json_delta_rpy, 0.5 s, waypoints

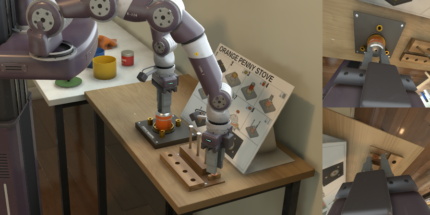R 523 -258 52, -1 0 -100, -56 -83 0, 28. L 370 23 101, 1 0 -100, 44 -90 1, 24. Base. Camera 379 -1568 877, -1 90 -44, 100 2 1

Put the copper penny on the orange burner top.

{"right": {"position": {"x": 1.0, "y": 0.6, "z": -1.9}}, "left": {"position": {"x": -1.1, "y": 0.6, "z": -7.6}, "rotation": {"roll": -0.1, "pitch": 0.0, "yaw": 0.0}}, "base": {"forward": 0.1, "left": -0.1, "turn_left": 0.0}}
